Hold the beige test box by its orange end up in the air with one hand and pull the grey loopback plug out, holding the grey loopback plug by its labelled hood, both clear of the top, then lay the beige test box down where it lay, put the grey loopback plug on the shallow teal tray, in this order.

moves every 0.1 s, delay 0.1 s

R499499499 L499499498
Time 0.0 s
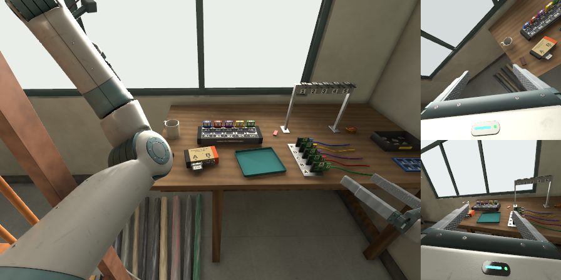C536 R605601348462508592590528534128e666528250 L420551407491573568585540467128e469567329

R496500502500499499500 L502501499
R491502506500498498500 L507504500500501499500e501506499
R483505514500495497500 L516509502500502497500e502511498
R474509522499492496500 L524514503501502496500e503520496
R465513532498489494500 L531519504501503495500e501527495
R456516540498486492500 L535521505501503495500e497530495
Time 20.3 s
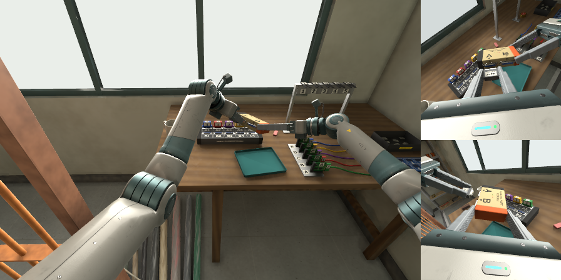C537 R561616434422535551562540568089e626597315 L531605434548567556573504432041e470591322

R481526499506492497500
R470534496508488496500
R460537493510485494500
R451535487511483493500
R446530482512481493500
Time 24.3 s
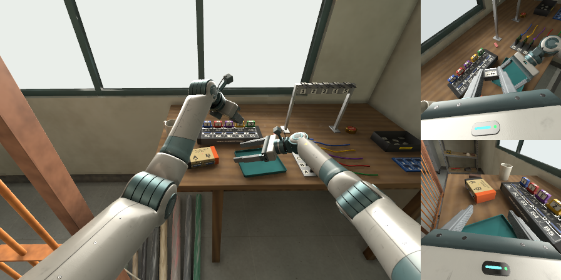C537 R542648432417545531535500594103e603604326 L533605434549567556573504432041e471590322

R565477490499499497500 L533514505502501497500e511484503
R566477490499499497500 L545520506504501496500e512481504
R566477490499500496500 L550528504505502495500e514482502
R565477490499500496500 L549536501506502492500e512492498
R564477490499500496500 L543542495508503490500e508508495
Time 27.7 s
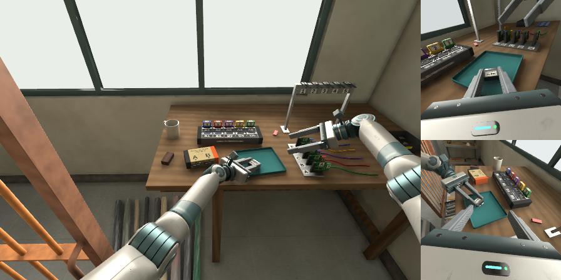C537 R590632426421553530535500594103e621587324 L555657424571533563567500425041e470618306

hold
L499500497500500500525
hold
hold
L499498498
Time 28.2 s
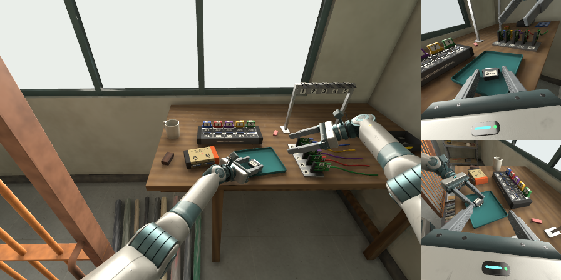C537 R590632426421553530535500594103e621587324 L555657424571532563567500425066e470618306

L499497498
L500492499
L502484500
L506468503
L510454505
L514444507e503477516
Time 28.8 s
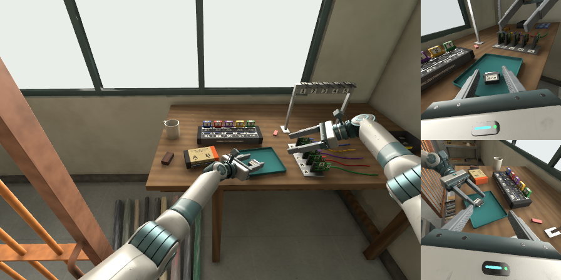C537 R590632426421553530535500594103e621587324 L557650425571533563567500425066e470617307

L515442508500500500524
L513450507
L510463504
L506477502
hold
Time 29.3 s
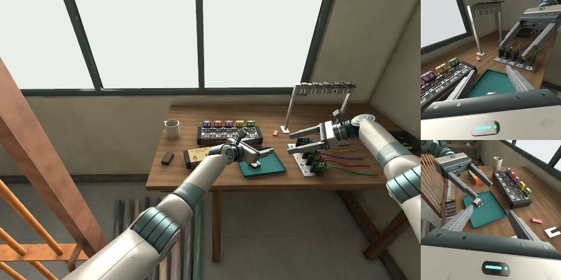C537 R590633426421553530535500594103e621587324 L562634428571533563566500425090e471610312

hold
hold
hold
hold
hold
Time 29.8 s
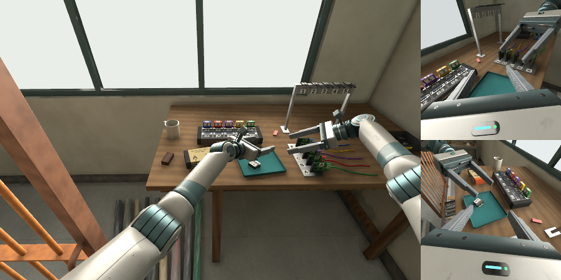C537 R590633426421553530535500594103e621587324 L562633429571533563566500425090e472609312

hold
hold
hold
hold
